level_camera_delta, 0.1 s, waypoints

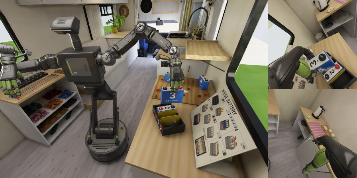R -662 344 573, -1 100 0, 33 0 -94, 96, tips 15 -12 123, 21 106 124, 4 106 125, -13 107 122, -28 104 102. L 209 431 621, 0 100 -1, 6 1 100, 42, tips 15 -19 124, 23 -76 125, 6 -76 125, -10 -43 56, -22 -41 51. Base. Camera 726, -4 56 83, 100 7 0

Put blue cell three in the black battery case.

R499500501500500500500 L494499482500484499486t504463487i498521495m500520493r500500500l501501501 B500501500
